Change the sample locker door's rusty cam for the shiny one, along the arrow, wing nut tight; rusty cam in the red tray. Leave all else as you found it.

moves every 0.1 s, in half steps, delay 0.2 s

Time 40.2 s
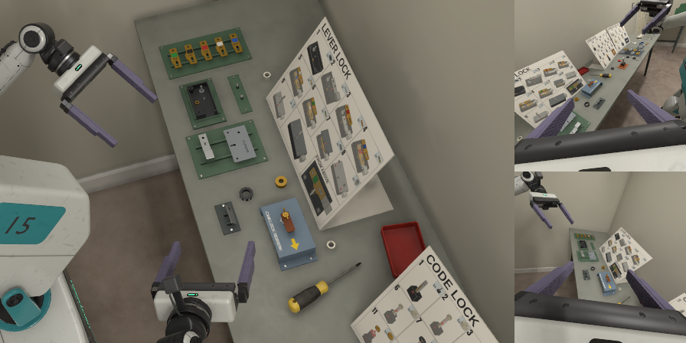C557 R477797398514545588599484493128e497814288 L431815480574548453446501416128e329821473

hold
B505500504
B517500515
B532501529
L504504505 B545502541
R503502507 B552502548
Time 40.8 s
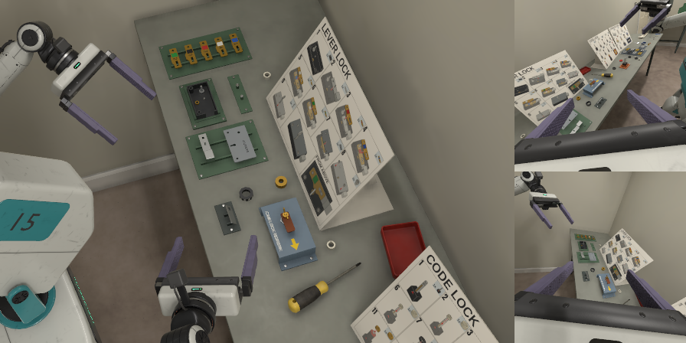C557 R479797402511545589599484496128e501814291 L430815483576548455449501414128e329821473

L499500502 B554502550
B551502546
B542502538
B527501526
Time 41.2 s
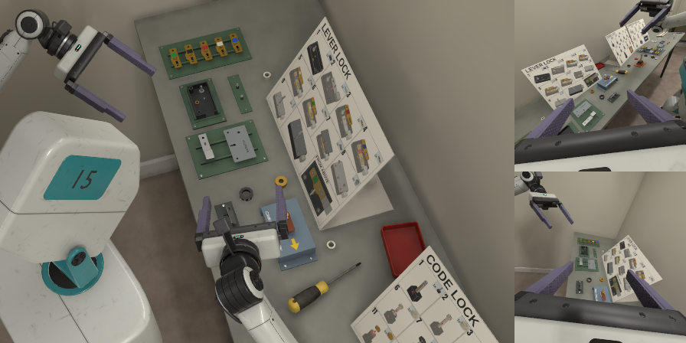C557 R491797428498545589598484510128e527814319 L431815501581548467462501408128e332821475

R496498495 B511500512
L499498494
R499498494 L500498496
hold
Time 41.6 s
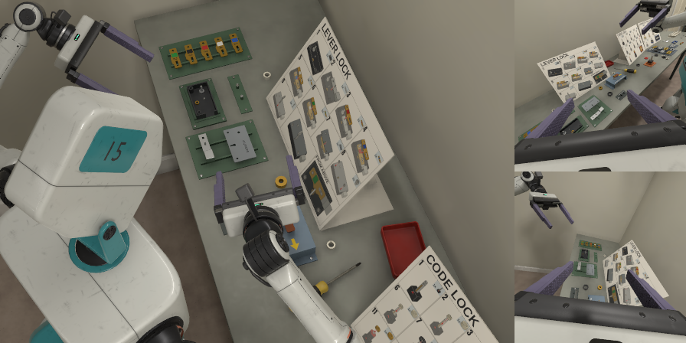C557 R495797440492545589597485517128e541814337 L430815508583548472468501405128e333821477

hold
R500500500
hold
hold
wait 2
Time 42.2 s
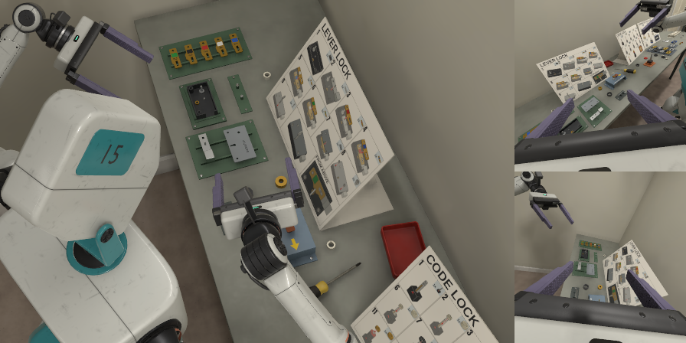C557 R495797439492545589597484516128e540814336 L430815508583548472468501405128e333821476

L503502502503500499500
L506504506506500499500
L512506510511500498500
L517508514515502495500
L522510517520502494500
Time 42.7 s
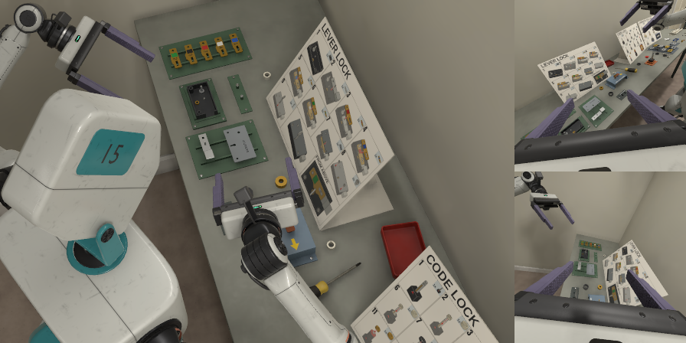C557 R495797439492545589597484516128e540814336 L431815509584548473468504405128e333821477

L525512523525502495500
L530514527530502493500e510508506
L535514530536502492500e512508508
L541514533540504493500e512508508
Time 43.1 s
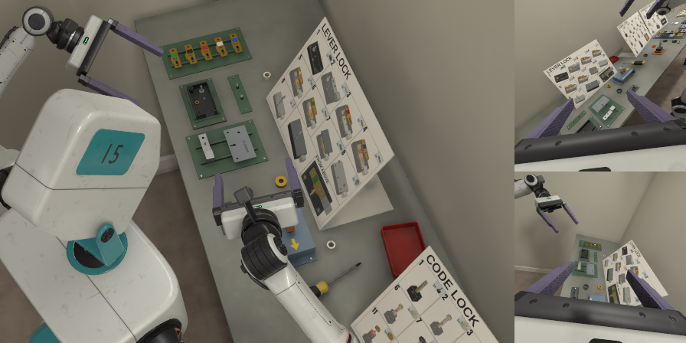C557 R495797439492545589597484516128e540814336 L436818513585548480466521408128e334821478

L545514534548504493500e513506509
L547510535553506491500e513508509
L548508536559508493500e513508509
L553504536564508493500e515508510
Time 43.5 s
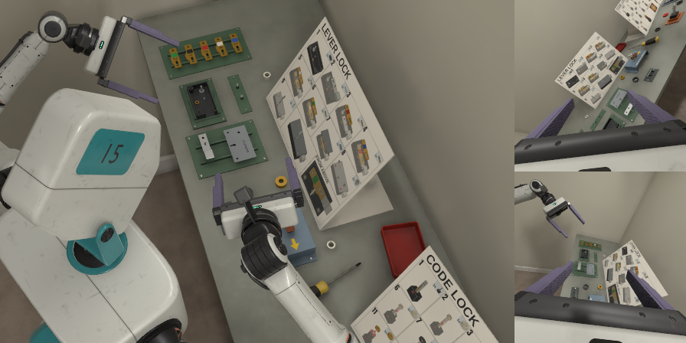C557 R495797439492545589597484516128e540814336 L446821520588548493465552422128e337822479

L557500534569510492500
L559494531575512494500
L559486526581514495500
L561478520587514494500
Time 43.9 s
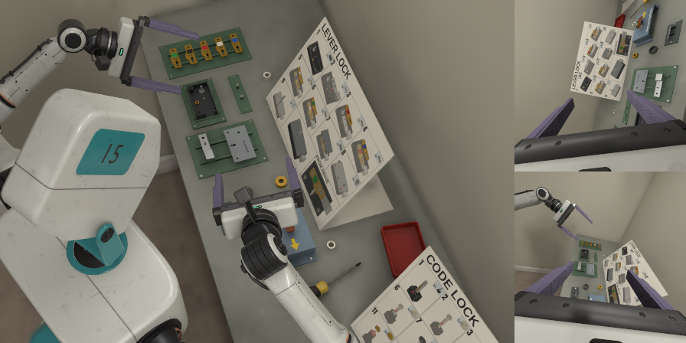C557 R495797439492545589597484516128e540814336 L458822527590542508465584459128e340824482

L563468509593514493500
L564460501599516494500e520506513
L565450492604514493500e521500516
L562440481608512491500e522502514
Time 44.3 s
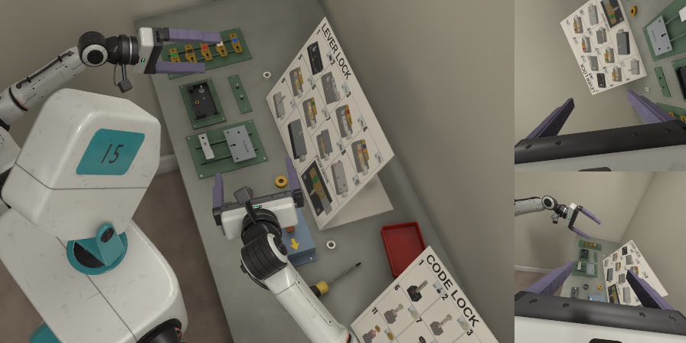C557 R495797439492545589597484516128e540814336 L471816531594527522468591525128e345825485

L558428468615510488500e525504513
L555418455622508483500
L548414436628506478500
L540412416627504472500
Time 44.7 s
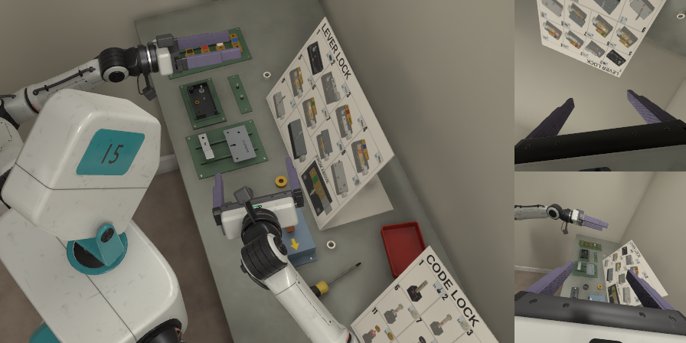C557 R495797439492545589597484516128e540814336 L485802526597499524478542588128e350825488

L529414392623504467500
L516422368619506462500
L504434346615510457500
L491446328613516454500
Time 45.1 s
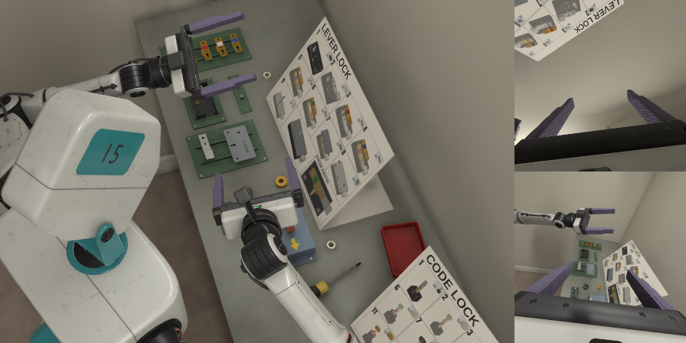C557 R495797439492545589597484516128e540814336 L493783505592462502480456587128e357826492

L478462315607524452500
L464484315601528453500e549472527
L455506329595532456500e548462529
L451528350589534462500e547456527
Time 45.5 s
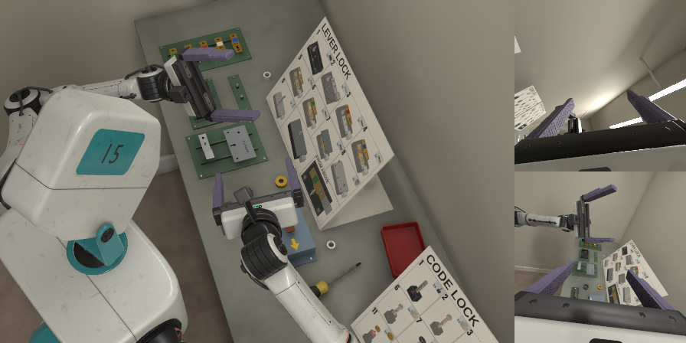C557 R495797439492545589597484516128e540814336 L489773467572450451462413533128e366825496

L451548373584534466500e544456524
L450568397582534469500e542456520
L453584422581532474500e539452518
L455594448581532478500e535450515
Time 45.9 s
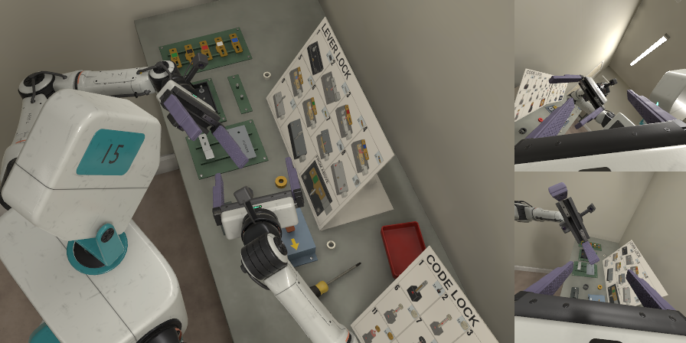C557 R495797439492545589597484516128e540814336 L478781436543479412439422488128e376817501

L459598476578532481500e532446513
L466598502575530484500e528442511
L470594524571528489500e523448508
L474586545569524492500e521448504
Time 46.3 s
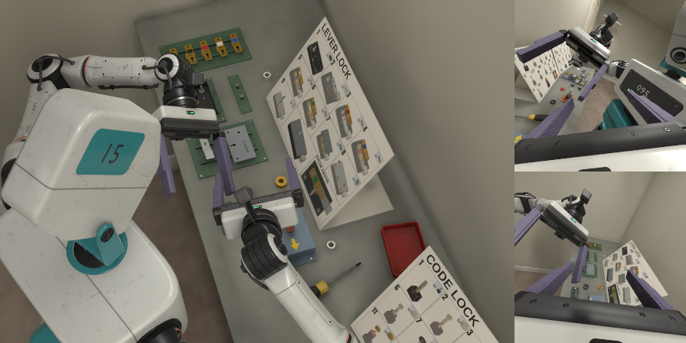C557 R495797439492545589597484516128e540814336 L469802426522529407421449466128e384806504

L478574560568522494500e518446505
L481562571564520496500e516448501
L485548578559516500500e513450499
L488534582557514501500e511452498
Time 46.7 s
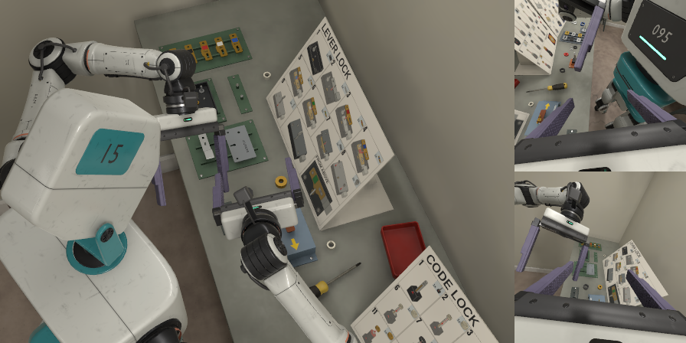C557 R495797439492545589597484516128e540814336 L464820437510571430411474461128e388795505

L488522582551512502500e509460497
L488512578546508503500e508464495
L489506573543506504500e506464494
L490498567538506503500e506468494
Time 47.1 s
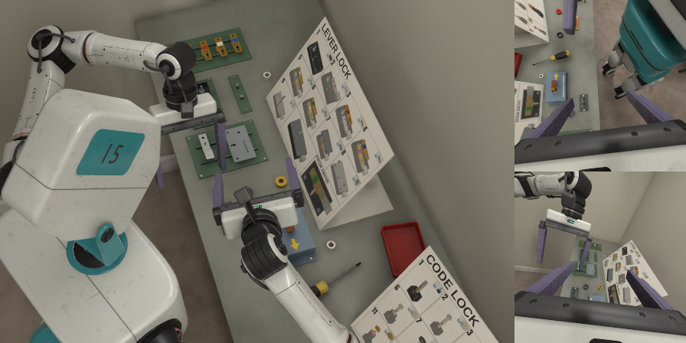C557 R495797439492545589597484516128e540814336 L461827455504593463408490463128e390785505

L491494558531504503500e503474495
L492492550527502503500e500476496
L493490541522502502500
L495492530517502504500
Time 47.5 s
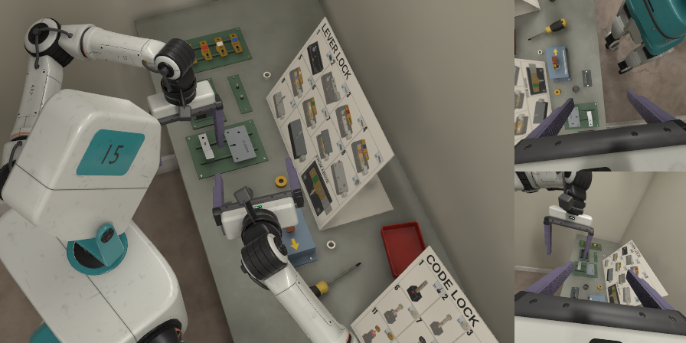C557 R495797439492545589597484516128e540814336 L459826469501599488407497464128e390778504

L496494521511500502500
L500498512
L500500504503500499500
L500500500
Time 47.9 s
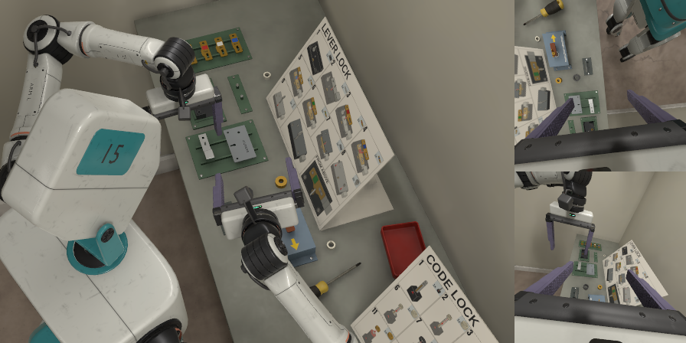C557 R495797439492545589597484516128e540814336 L458824475500600499406500465128e391775503

hold
hold
R508514495496498500460 L513506494500500500460
R518532487489496498460 L529512488500500500460
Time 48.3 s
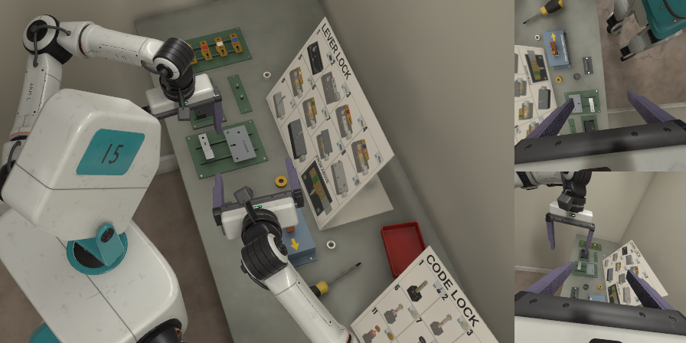C557 R495797439492545589597484516128e540814336 L458824475500600500406500465128e391775503

R535560475479494496460 L556526479499500502460
R546586465470494495500 L579538470
R551600461469492497500 L590546463500500500460
R551604461471492498460 L592550464501500498460e586506477
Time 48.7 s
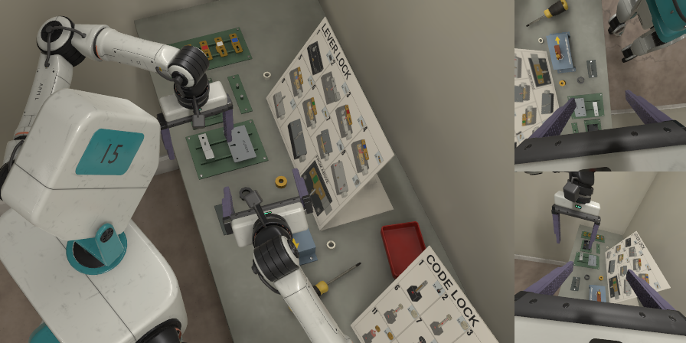C557 R500807435490555583596484521124e540815331 L467828472499600500406499465109e398776503

R549604460474494500460 L591556466501500498460
R548604462475496503463 L588558466499500497477
R546606465476496504500 L586562465499500497500
R545606467479498503500 L585564467
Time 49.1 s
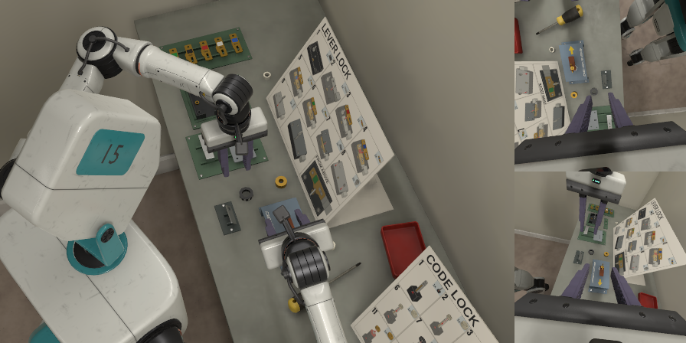C557 R511829426486571569595489530041e537818318 L487840464499600500406499465035e418778497

R542602468483500504500 L583566467
R538596470485502505500 L575564472
R528572478489502502500 L556548479
R518542487493500500500 L534528488
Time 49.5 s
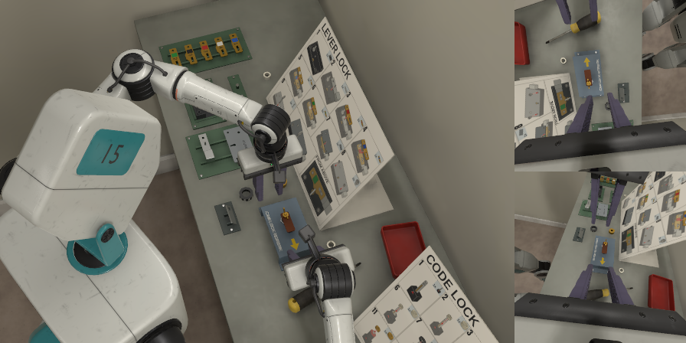C557 R520852419483580558595497532036e533821309 L504854456499600500406499465035e435785488

R508518495 L515512495
hold
hold
hold
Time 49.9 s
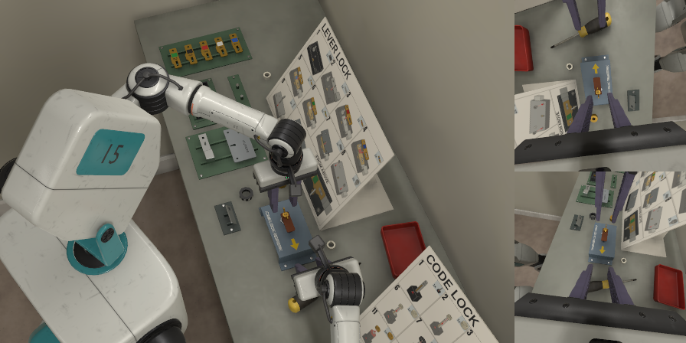C557 R524861416482582554595500532036e531823307 L511860454499600500406499465035e442789483

hold
L503508499500502500500
L504516500500504500500
L507530500500504500500
L508540498500506500500
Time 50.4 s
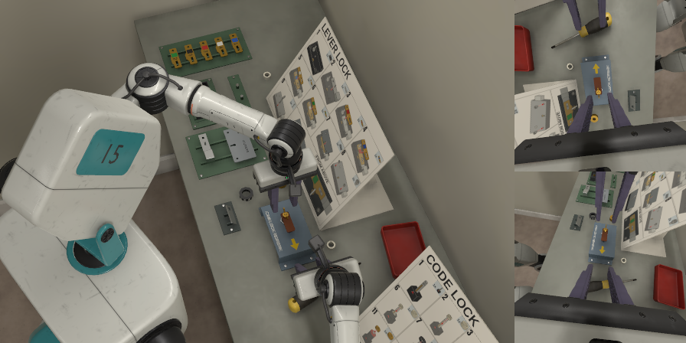C557 R524861417482582554595500532036e531823307 L511860454500600500406500466035e442789483

L504540498
L503532499
L500522500
L500512500
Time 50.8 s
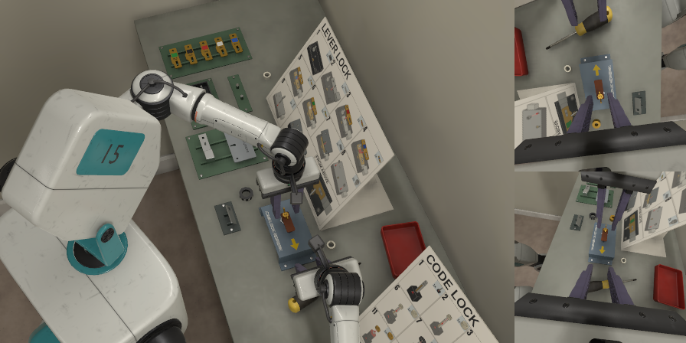C557 R524861417482582554595500532036e531823307 L512868454499600500405499469035e443793481

L500504500
L500502500
L500500500500500500464
hold
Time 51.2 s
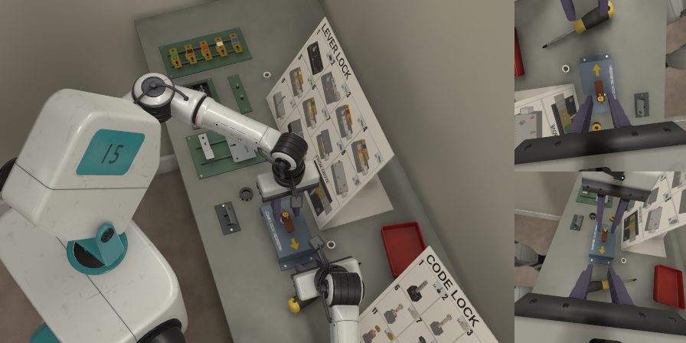C557 R524860417482582554595500532036e531823307 L512871454500600500405500469035e443795481

L500500500
hold
hold
hold
L502500501500492500500
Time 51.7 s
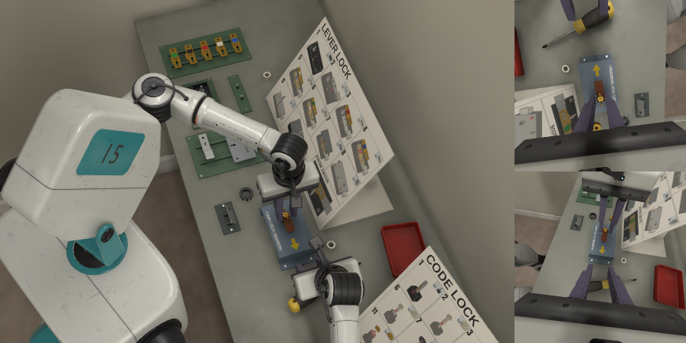C557 R524860417482582554595500532036e531823307 L512871454499600500405499469013e443795481

L502500501501454498500
L502500501501412498500
L502500501500394500500
L502500501500390500500
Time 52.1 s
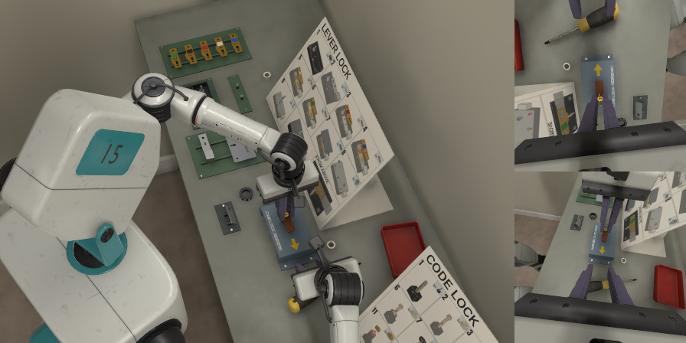C557 R524860417482582554595500532036e531823307 L512871454500600500410499456012e443795481

L502500501500390500500
L502500501500398500524
L502500501500436500500
L502500501501476498500
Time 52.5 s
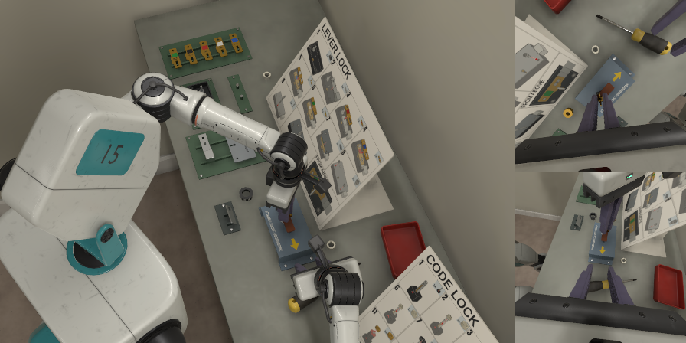C557 R524860417482582554595500532036e531823307 L512871453500600499471499404012e443795481

hold
hold
hold
hold
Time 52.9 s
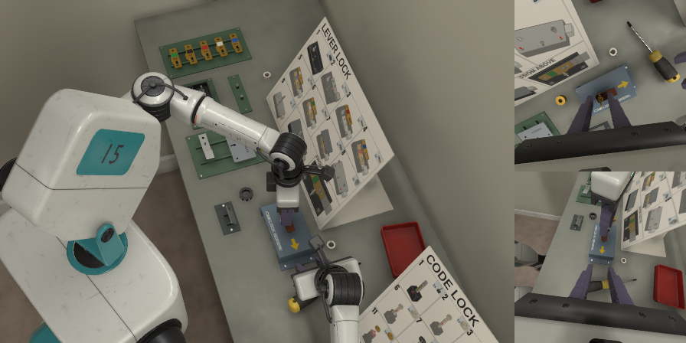C557 R524861417482582554595500532036e531823307 L512871454500600500500500400036e443795482

hold
L523496512499506502500
L543492525499510502500
L535494534500512500500
L511498538501512498500
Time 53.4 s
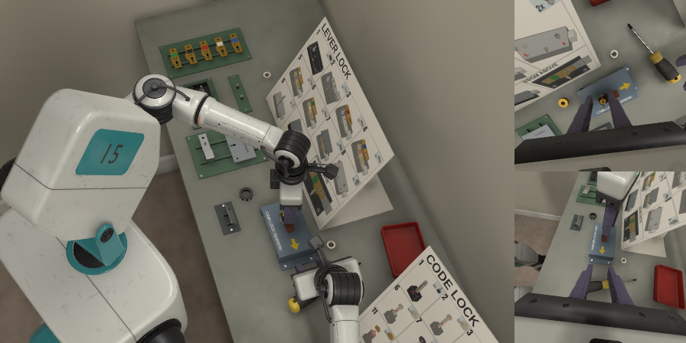C557 R524860417482582554595500532036e531823307 L516870456500600499497499400036e444795480

L483498537501512498500
L463498528503512499500
L449500513502512501500
L448500500502512501500
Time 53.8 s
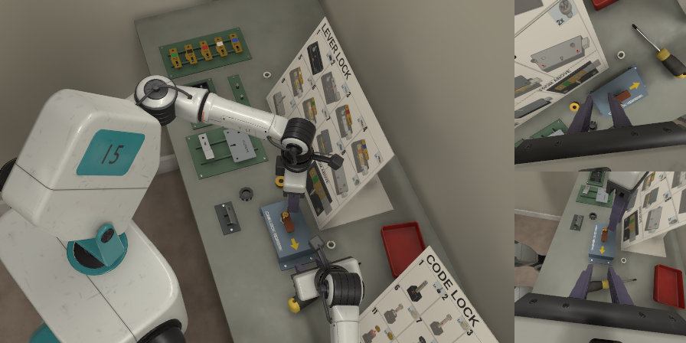C557 R524860417482582554595500532036e531823307 L516870462500600499488499401036e445795480

L465500477500512500500
L487500461499512502500
L514500459499512502500
L539500465499512502500
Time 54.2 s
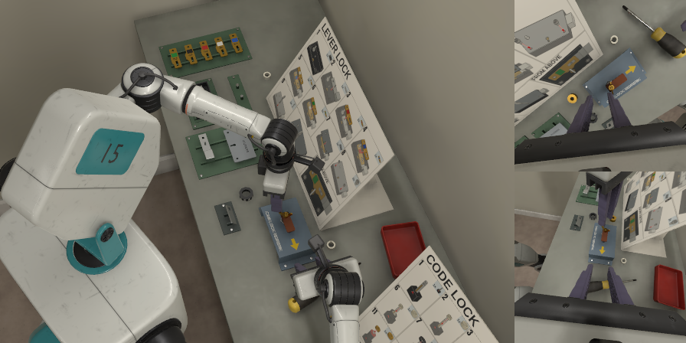C557 R524860417482582554595500532036e531823307 L508870461501600500479501402035e438794487

L555500478499512502500
L559498493498512499500
L542500515499512497500
L522500533499512497500
